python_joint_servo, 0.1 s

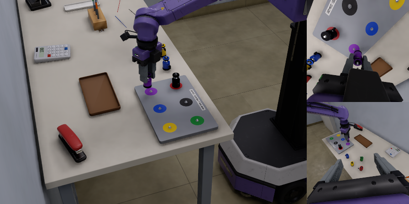R joints 125 76 70 127 86 47 -18, 510 -160 310, 58 59 -55, 79 -59 19, 94. L joints 106 -9 -5 36 29 -79 147, 687 174 88, 5 1 -100, 87 50 5, 27. Torso joints 770. Camera 982 1301 946, -20 -74 -64, -95 30 -5
right.servo_j([2.181, 1.330, 1.219, 2.220, 1.508, 0.815, -0.319])
right.gripper.move(0.094)
left.servo_j([1.850, -0.158, -0.080, 0.636, 0.502, -1.376, 2.571])
left.gripper.move(0.027)
torso.move(0.770)

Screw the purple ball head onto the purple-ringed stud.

left.servo_j([1.806, -0.156, -0.071, 0.603, 0.521, -1.418, 2.626])
left.gripper.move(0.000)
